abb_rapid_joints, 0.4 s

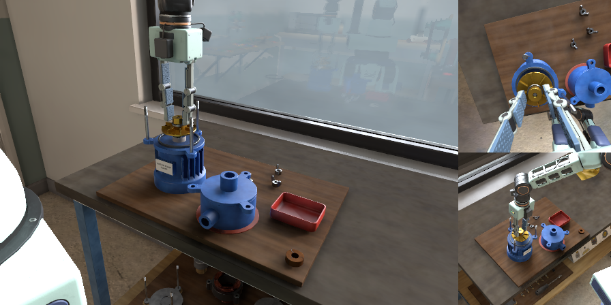R joints 2 52 56 94 -48 61 -130, 467 307 190, 0 1 -100, 31 -95 -1, 38. Torso joints 438. Base. Camera 58 -273 423, 64 64 -42, 72 -69 4
MoveAbsJ [1.9,52.2,55.9,93.7,-48.2,60.9,-129.7], vmax, fine, tool0;
g_MoveTo 38.1;
Set_torso [438.0];
Set_base [0.0,0.0,0.0];

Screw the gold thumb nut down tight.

MoveAbsJ [4.4,55.6,61.4,93.8,-53.8,64.2,-162.4], vmax, fine, tool0;
g_MoveTo 16.1;
Set_base [0.1,0.0,0.0];
